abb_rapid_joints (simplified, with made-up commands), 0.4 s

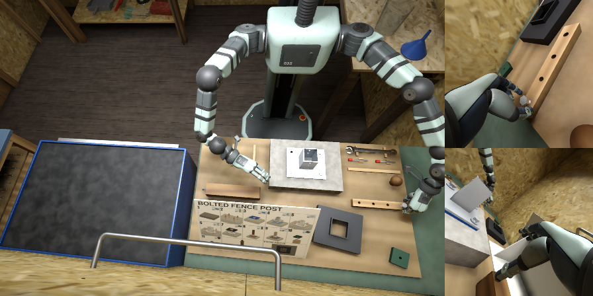R joints 113 23 -2 81 -67 -4 -61, 589 -134 145, 31 53 -79, 39 69 62, 81, tips 13 -10 103, 18 89 104, 3 90 105, -11 90 102. L joints 100 36 8 40 -19 -33 -40, 650 450 54, 0 0 -100, -96 29 0, 19, tips 12 -17 105, 12 -62 105, 5 -36 62, -8 -34 55. Torso joints 708. Base. Camera 889 -161 1136, -38 -12 -92, -10 99 -9
T_ROB_R: MoveAbsJ [112.6,23.0,-1.7,81.0,-67.1,-4.1,-60.8], v10, fine, tool0;
T_ROB_R: g_MoveTo 80.6;
T_ROB_R: Set_thumb [12.6,-10.4,103.3];
T_ROB_R: Set_index [17.7,89.0,104.3];
T_ROB_R: Set_middle [3.3,89.6,105.3];
T_ROB_R: Set_ring [-10.5,89.9,102.2];
T_ROB_L: MoveAbsJ [99.6,36.5,8.3,39.9,-19.2,-33.5,-40.4], v10, fine, tool0;
T_ROB_L: g_MoveTo 19.2;
T_ROB_L: Set_thumb [12.4,-17.4,104.7];
T_ROB_L: Set_index [12.4,-61.9,105.1];
T_ROB_L: Set_middle [5.3,-36.4,62.0];
T_ROB_L: Set_ring [-8.3,-34.0,54.9];
Set_torso [708.4];
Set_base [0.0,0.0,0.0];

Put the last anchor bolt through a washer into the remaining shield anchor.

T_ROB_R: Set_thumb [12.5,-10.3,103.3];
T_ROB_R: Set_ring [-10.6,89.9,102.2];
T_ROB_L: MoveAbsJ [99.6,36.4,8.2,40.0,-19.2,-33.5,-40.4], v10, fine, tool0;
T_ROB_L: g_MoveTo 8.8;
T_ROB_L: Set_thumb [12.5,-25.9,104.8];
T_ROB_L: Set_index [12.5,-56.7,105.1];
T_ROB_L: Set_middle [5.3,-36.4,62.1];
T_ROB_L: Set_ring [-8.8,-34.3,54.7];
Set_base [0.0,-0.1,0.0];
